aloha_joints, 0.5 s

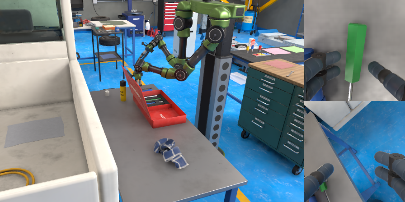R joints 68 -8 139 75 -108 89, 361 -444 1038, 63 -13 -76, -53 -80 -30, 56, tips 0 -38 145, 12 36 147, -12 36 147. L joints -45 28 71 31 -74 128, 464 -245 849, -1 0 -100, -10 -100 0, 38, tips 0 28 146, 12 -27 147, -12 -27 147. Torso joints 625. Base. Camera 1187 1628 1703, -37 -82 -44, -91 41 2
[-0.788, 0.497, 1.235, 0.549, -1.289, 2.228, 0.30, 0.000, 0.028, 0.146, 0.012, -0.027, 0.147, -0.012, -0.027, 0.147, 1.190, -0.137, 2.427, 1.312, -1.890, 1.561, 0.45, 0.000, -0.038, 0.145, 0.012, 0.036, 0.147, -0.012, 0.036, 0.147, 0.625, 0.000, 0.000, 0.000]

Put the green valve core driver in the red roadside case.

[-0.787, 0.494, 1.204, 0.555, -1.258, 2.208, 0.26, 0.000, 0.023, 0.146, 0.012, -0.022, 0.147, -0.012, -0.022, 0.147, 1.190, -0.137, 2.427, 1.312, -1.890, 1.560, 0.45, 0.000, -0.037, 0.146, 0.012, 0.036, 0.147, -0.012, 0.036, 0.147, 0.625, 0.000, 0.000, 0.000]
